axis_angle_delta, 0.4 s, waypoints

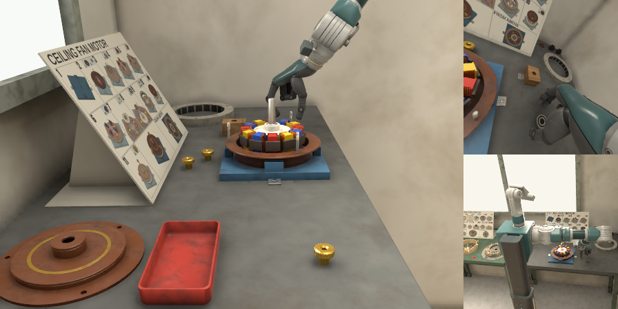R 414 -369 55, 0 2 -100, 87 -49 -1, 49, tips 15 15 124, 24 79 126, 6 79 125, -10 40 65, -21 40 59. Base. Camera 488 688 332, 6 -94 -34, -100 -5 -4

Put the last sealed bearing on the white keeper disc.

position: -0.8 -3.5 -2.2; rotation: -0.92 0.38 -0.02 0.8; thumb: 0.0 0.0 0.0; index: 0.0 0.0 0.0; middle: 0.0 0.0 0.0; ring: 0.0 0.0 0.0; little: 0.0 -0.1 0.1
base: -0.1 -0.1 0.0
